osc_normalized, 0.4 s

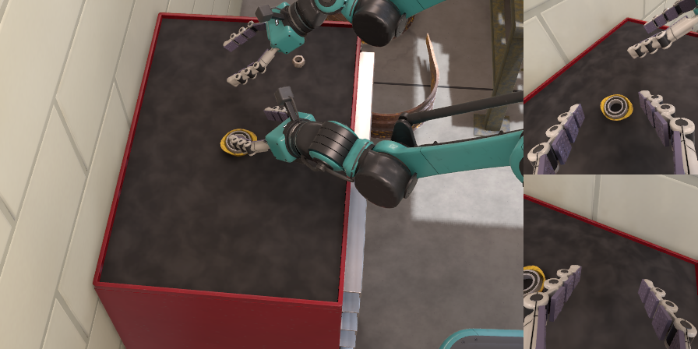R 768 -456 1053, 79 13 -61, 16 -99 0, 81. L 713 -275 1078, 58 -56 -60, -70 -72 0, 78. Camera 580 635 2356, 8 -53 -84, -100 -6 -5

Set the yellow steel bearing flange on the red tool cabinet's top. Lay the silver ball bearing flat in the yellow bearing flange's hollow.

[0.003, -0.002, -0.003, 0.000, 0.000, 0.000, -0.40, -0.001, -0.004, 0.000, 0.000, 0.000, 0.000, -0.34]
